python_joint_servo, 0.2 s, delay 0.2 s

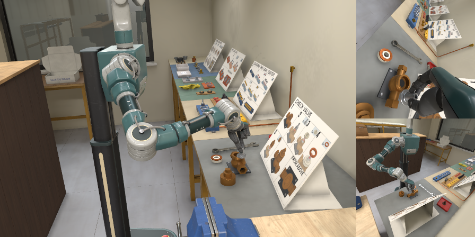R joints 34 54 -39 105 82 -63 -60, 520 -169 113, 31 -3 -95, 8 100 0, 11, tips 15 33 125, 23 58 126, 6 60 126, -10 42 56, -22 42 51. Torso joints 752. Base. Camera 434 -1358 684, -12 93 -34, 99 11 -6
arm.servo_j([0.599, 0.939, -0.675, 1.829, 1.431, -1.099, -1.052])
arm.gripper.move(0.011)
arm.move_thumb(0.015, 0.033, 0.125)
arm.move_index(0.023, 0.058, 0.126)
arm.move_middle(0.006, 0.060, 0.126)
arm.move_ring(-0.010, 0.042, 0.056)
arm.move_little(-0.022, 0.042, 0.051)
torso.move(0.752)
base.move(0.000, 0.000, 0.000)

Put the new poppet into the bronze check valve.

arm.servo_j([0.635, 0.869, -0.716, 1.848, 1.415, -1.142, -1.059])
arm.gripper.move(0.000)
arm.move_thumb(0.016, 0.042, 0.123)
arm.move_index(0.023, 0.055, 0.124)
arm.move_middle(0.006, 0.054, 0.124)
arm.move_ring(-0.011, 0.043, 0.056)
arm.move_little(-0.021, 0.042, 0.051)
